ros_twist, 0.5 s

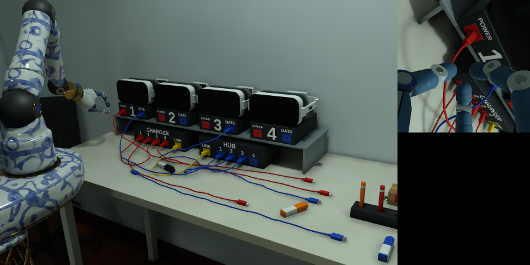R 589 269 164, 82 -3 -57, 25 -88 41, 17, tips 0 -17 147, 14 8 146, -14 8 146. Base. Camera -526 -1036 612, 76 56 -33, 58 -81 -6

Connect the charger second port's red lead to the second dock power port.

twist: {linear: {x: -0.071, y: -0.186, z: 0.002}, angular: {x: 0.00, y: 0.00, z: -0.37}}
gripper: {position: 0.031}
thumb: {thumb_x: 0.000, thumb_y: 0.000, thumb_z: 0.000}
index: {index_x: 0.000, index_y: 0.000, index_z: 0.000}
middle: {middle_x: 0.000, middle_y: 0.000, middle_z: 0.000}
cmd_vel: {linear: {x: 0.000, y: 0.000}, angular: {z: 0.000}}
